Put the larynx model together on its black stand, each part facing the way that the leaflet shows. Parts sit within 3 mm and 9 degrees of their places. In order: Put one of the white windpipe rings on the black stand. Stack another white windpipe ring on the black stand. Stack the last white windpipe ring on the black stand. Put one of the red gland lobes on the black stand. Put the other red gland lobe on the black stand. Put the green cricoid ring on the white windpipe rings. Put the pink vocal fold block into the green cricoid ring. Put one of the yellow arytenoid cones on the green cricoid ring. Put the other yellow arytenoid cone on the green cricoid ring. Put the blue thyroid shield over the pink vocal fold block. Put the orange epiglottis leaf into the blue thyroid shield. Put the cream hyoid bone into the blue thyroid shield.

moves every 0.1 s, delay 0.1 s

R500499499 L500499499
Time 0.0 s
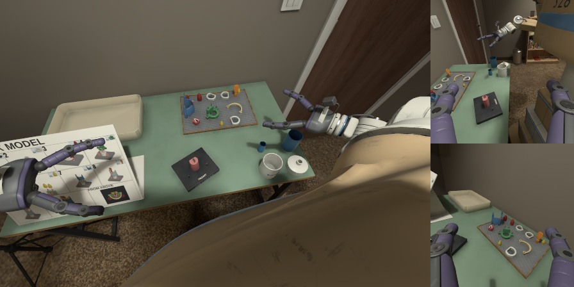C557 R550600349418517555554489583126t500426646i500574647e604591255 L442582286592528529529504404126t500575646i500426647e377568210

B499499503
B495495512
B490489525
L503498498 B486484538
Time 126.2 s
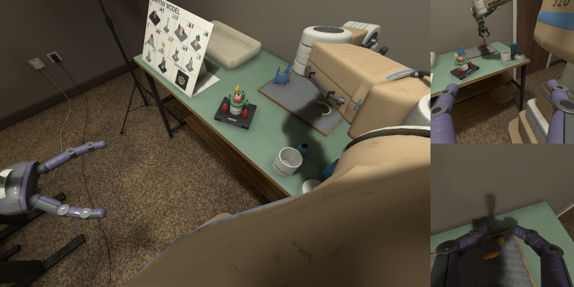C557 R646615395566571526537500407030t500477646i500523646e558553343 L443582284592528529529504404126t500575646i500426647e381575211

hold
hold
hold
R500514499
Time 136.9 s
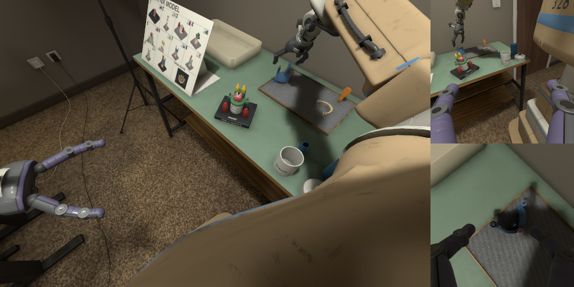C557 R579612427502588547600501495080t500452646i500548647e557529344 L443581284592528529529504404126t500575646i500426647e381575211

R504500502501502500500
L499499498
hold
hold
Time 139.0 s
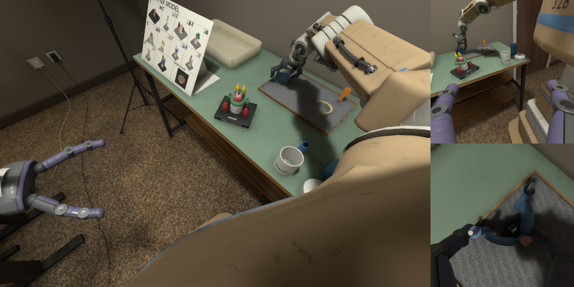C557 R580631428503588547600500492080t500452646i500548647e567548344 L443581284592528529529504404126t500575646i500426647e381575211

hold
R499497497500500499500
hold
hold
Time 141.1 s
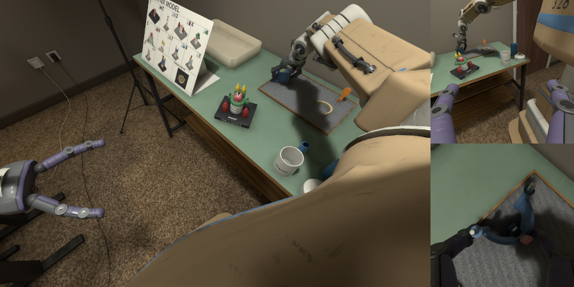C557 R580630428504588547600500492066t500459646i500541647e566547344 L443581284592528529529504404126t500575646i500426647e381575211

R498490496499501501500e499497499
R494477495498503501500t500515497i500478496e490484503
R487469492496507501500e480476504
R478469488493512501500
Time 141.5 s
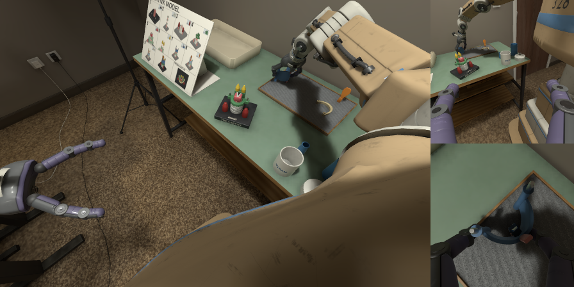C558 R579627428504589545600500491063t500461646i500540646e564545344 L443581284592528529529504404126t500575646i500426647e381575211

R472473484490516502500
R470475484489517503500
R470475483490517502500
R468474482492518502500
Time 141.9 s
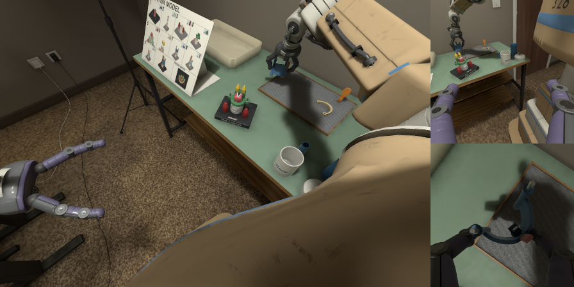C557 R570617423509594533596501471062t500461646i500540646e557535345 L443581284592528529529504404126t500575646i500426647e381575211

R466474481495519501500
R465473481497520500500
R466473481500520499500
R466473480502520498500
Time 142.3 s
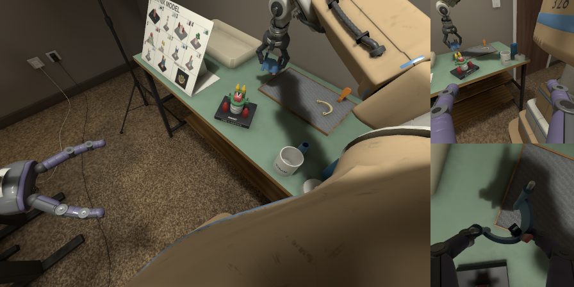C557 R557607416515596523585500447062t500461646i500540646e547526343 L443581284592528529529504404126t500575646i500426647e381575211

R468475481503519496500
R468476482505518494500
R470478483506517492500
R471478484506516490500
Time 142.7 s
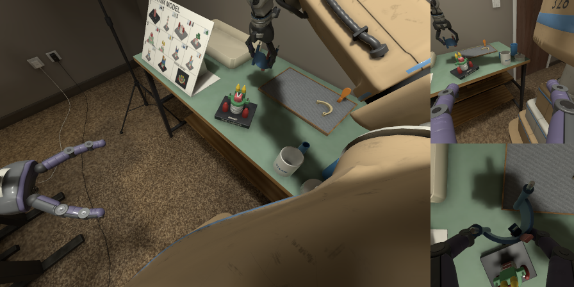C557 R543597410525594522567500426062t500461646i500540646e531516336 L444581284592528529529504404126t500575646i500426647e381575211

R475481486505514491500
R479484488505512493500
R487489491504508495500
R495494495
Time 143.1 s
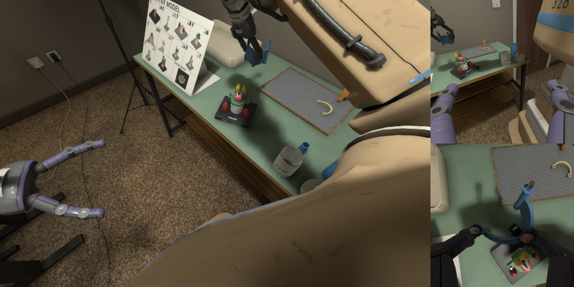C557 R533589404541588523550499413062t500461646i500540646e520515329 L444581284592527529529504404126t500575646i500426647e382575211

R500498498500501499500
hold
hold
hold
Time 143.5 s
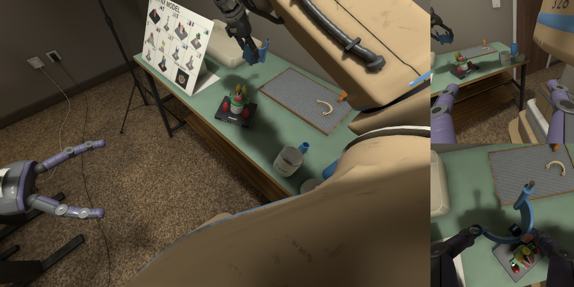C557 R531588403544587523547500412062t500461646i500540646e519515328 L444581284592527529529504404126t500575646i500426647e382575211

hold
hold
R503499499
R504500500
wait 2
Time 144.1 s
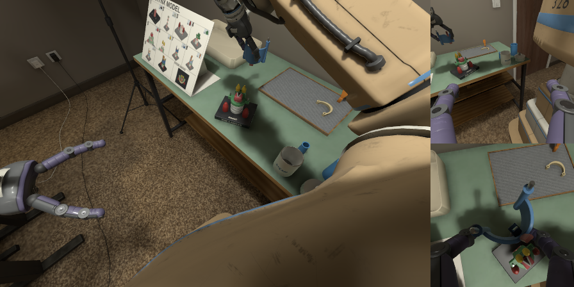C557 R532588404544587523547499412062t500461646i500540646e519515328 L444581284592527529529504404126t500575646i500426647e382575211

hold
B499501500
B496507500
B489519500
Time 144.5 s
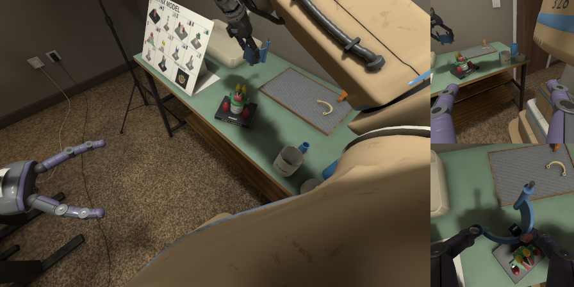C558 R532588404544587523547499412062t500461646i500540646e519515328 L444581284592528529529504404126t500575646i500426647e382575211

B481531500
B476539500
B475542500
B476539501
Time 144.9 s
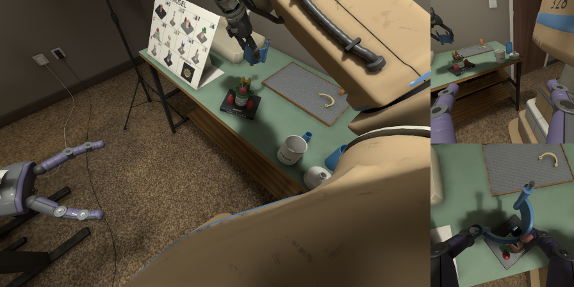C557 R532588403544587523547500412062t500461646i500540646e519515330 L443581284592527529529505404126t500575646i500426647e383575212

B481530501
B489518500
hold
hold
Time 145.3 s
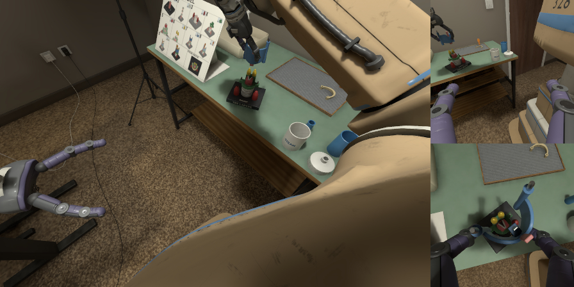C557 R532588405544587523547500412062t500461646i500540646e520516331 L444581285592527529529505404126t500575646i500426647e383575213

hold
hold
hold
hold
